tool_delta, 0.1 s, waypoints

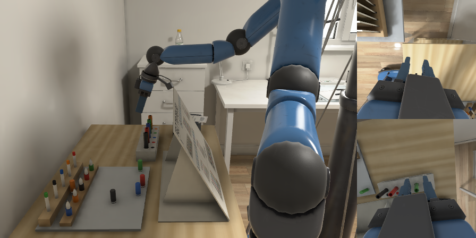R -155 392 1170, -31 95 5, 0 -5 100, 34. L 113 389 246, -2 99 -14, -99 0 16, 34. Base. Camera 1345, 0 35 94, 100 -1 0

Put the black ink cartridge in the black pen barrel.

R500500500 L500501500 B482514446
